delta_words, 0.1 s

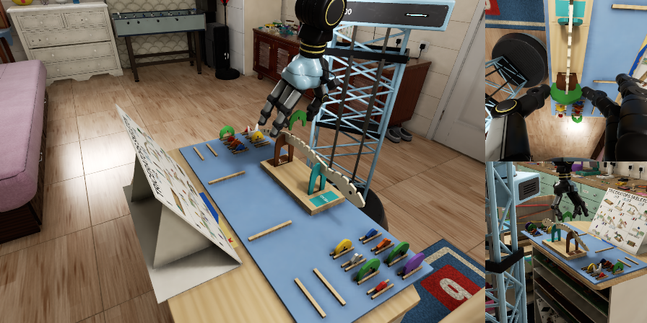R 152 350 740, -6 99 11, -88 0 -47, 55, tips 0 -40 176, 30 96 176, 0 38 178, -30 96 176. Base. Camera 1348, 0 56 83, 100 1 0

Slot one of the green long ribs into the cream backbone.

R right 19 down 18 near 42 tipaway 0 close 15t500508499i500500500m500487498r500500500 B500500500
